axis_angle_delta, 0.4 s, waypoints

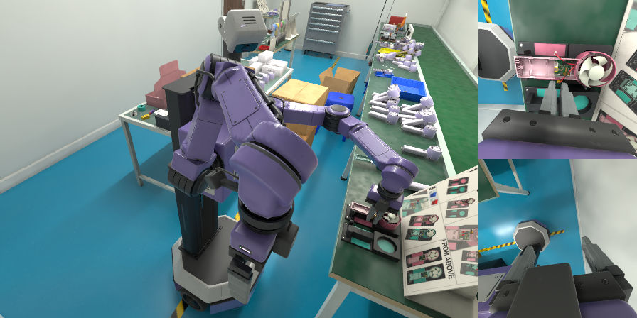R 368 -441 344, 0 0 -100, 0 -100 0, 94. L 590 81 55, 0 0 -100, 100 -8 0, 11. Base. Camera 433 -645 720, -37 70 -61, 87 50 5

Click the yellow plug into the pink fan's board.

right position: 0.0 0.0 0.0
left position: 0.0 0.0 -0.2; rotation: -0.22 -0.76 -0.61 0.1; gripper: 0.0
base: 0.0 0.0 0.0
